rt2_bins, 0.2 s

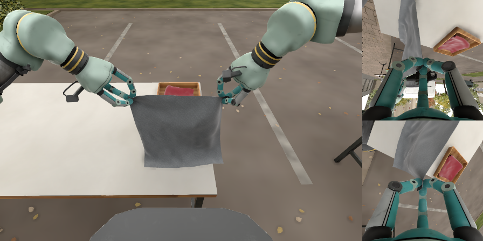R 513 -130 1086, 24 34 -91, 97 1 26, 0, tips 0 -10 145, 6 5 144, -6 4 144. L 512 155 1084, 22 -53 -82, 60 73 -32, 0, tips 0 8 145, 7 -3 145, -8 -3 145. Base. Head 0 45. Camera 107 0 1397, 71 0 -71, 0 -100 0

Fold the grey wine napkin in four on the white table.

0 134 128 126 128 128 128 255 128 128 128 128 128 128 128 128 128 136 127 126 128 128 128 255 128 128 128 128 128 128 128 128 128 128 128 128 128 128
